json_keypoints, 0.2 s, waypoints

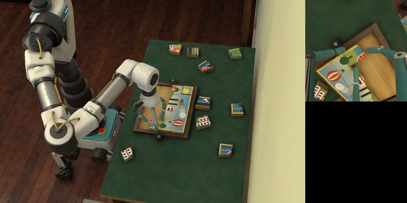R 478 -251 45, 1 0 -100, -40 91 0, 59, tips 0 -37 200, 31 18 200, -31 18 200. Base. Camera 777 -1129 1354, -20 59 -78, 98 19 -10
{"arm": {"points": [477.7, -250.5, 164.6, 494.2, -287.0, 44.7, 462.4, -214.7, 44.4], "thumb": [0.0, -36.7, 199.8], "index": [30.5, 18.0, 199.6], "middle": [-30.7, 18.0, 199.7]}, "base": [0.0, 0.0, 0.000]}

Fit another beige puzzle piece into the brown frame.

{"arm": {"points": [479.0, -214.8, 181.3, 493.4, -252.7, 61.4, 465.5, -177.3, 61.1], "thumb": [0.0, -36.4, 199.1], "index": [31.5, 19.0, 199.6], "middle": [-31.7, 19.0, 199.7]}, "base": [0.0, 0.1, 0.000]}
